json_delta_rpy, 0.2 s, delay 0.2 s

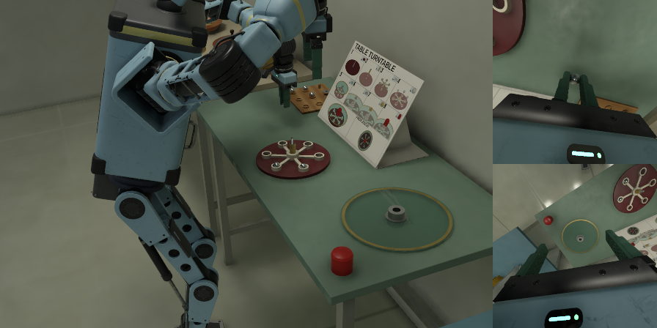R 396 -318 463, 0 0 -100, 0 100 0, 110. L 403 294 91, 0 -1 -100, -30 95 -1, 20. Base. Camera 169 -1629 976, 4 86 -50, 99 -8 -7

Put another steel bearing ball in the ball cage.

{"left": {"position": {"x": -16.9, "y": -41.7, "z": -0.5}, "grip": 0.00}}
